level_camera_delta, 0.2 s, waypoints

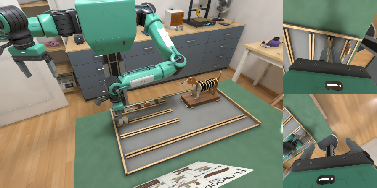R -427 297 503, 0 100 1, -100 0 7, 110. L -142 588 527, 0 100 0, -33 0 94, 18. Base. Camera 687, -2 64 77, 100 3 0

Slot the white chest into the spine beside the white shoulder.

R500500500 L500506500 B500500500
